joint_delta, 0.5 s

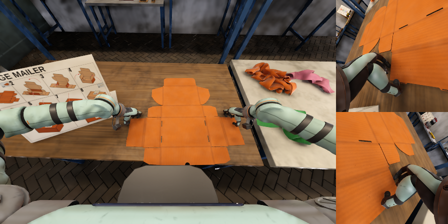R joints 19 77 -32 117 75 -60 35, 412 -329 802, -15 -8 -99, 89 42 -17, 25, tips 14 13 91, 13 65 91, 5 37 62. L joints 54 68 -69 121 71 -58 40, 411 183 802, -11 13 -99, -67 73 17, 25, tips 13 -14 90, 13 -66 91, 5 -37 62. Torso joints 229. Base. Head 0 50. Camera 141 -1 1337, 52 0 -85, 0 -100 0

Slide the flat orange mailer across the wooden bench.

R463570532581502501581500t500500500i500500500m500499501 L530530506532556488476499t500500500i500501500m500500501 B500500500
